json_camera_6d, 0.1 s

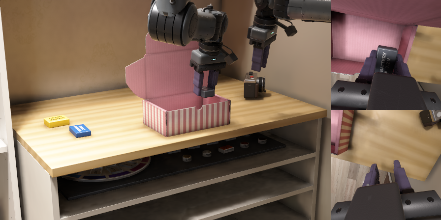R 285 -137 1680, -7 90 44, 52 -34 79, 32. L 116 -60 1642, -9 88 46, 87 -15 47, 37. Base. Camera 527, -1 -96 -29
{"right": {"position": [0.285, -0.137, 1.680], "rotation": [-0.854, -0.278, 0.439, 0.515, -0.342, 0.786], "gripper": 0.032}, "left": {"position": [0.116, -0.060, 1.642], "rotation": [-0.480, -0.441, 0.758, 0.872, -0.150, 0.466], "gripper": 0.037}, "base": [0.000, 0.000, 0.000]}

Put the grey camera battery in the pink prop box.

{"right": {"position": [0.285, -0.137, 1.680], "rotation": [-0.854, -0.278, 0.439, 0.515, -0.342, 0.786], "gripper": 0.032}, "left": {"position": [0.116, -0.046, 1.647], "rotation": [-0.480, -0.441, 0.758, 0.872, -0.150, 0.465], "gripper": 0.032}, "base": [0.000, 0.000, 0.000]}
